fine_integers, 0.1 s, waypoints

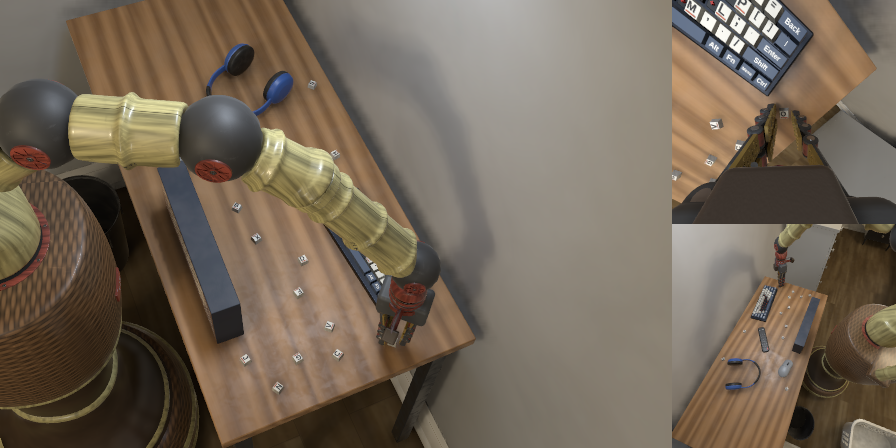R 715 -135 39, 0 1 -100, 89 -46 0, 24. Base. Camera 456 -691 1401, 11 51 -85, 99 -13 5
71511,-13537,3853,-26830,-16250,-64,2401,0,0,0

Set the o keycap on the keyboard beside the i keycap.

71511,-13537,2653,-26823,-16245,-67,1400,77,119,-1
